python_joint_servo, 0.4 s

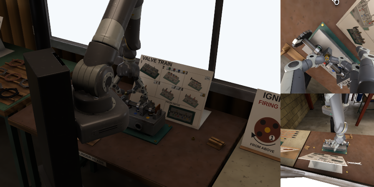R joints -33 42 17 113 -21 35 66, 364 374 158, -10 3 -99, 95 -30 -11, 10, tips 0 -19 158, 30 98 175, 0 14 160, -30 98 175. Torso joints 931. Base. Camera -316 -1042 1078, 41 76 -51, 88 -47 0
arm.servo_j([-0.578, 0.729, 0.304, 1.970, -0.368, 0.608, 1.153])
arm.gripper.move(0.010)
arm.move_thumb(0.000, -0.019, 0.158)
arm.move_index(0.030, 0.098, 0.175)
arm.move_middle(0.000, 0.014, 0.160)
arm.move_ring(-0.030, 0.098, 0.175)
torso.move(0.931)
base.move(0.000, 0.000, 0.000)

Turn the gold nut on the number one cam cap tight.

arm.servo_j([-0.502, 0.792, 0.457, 1.909, -0.691, 0.769, 0.454])
arm.gripper.move(0.016)
arm.move_thumb(0.000, -0.020, 0.158)
arm.move_index(0.030, 0.113, 0.166)
arm.move_middle(0.000, 0.019, 0.160)
arm.move_ring(-0.030, 0.114, 0.165)
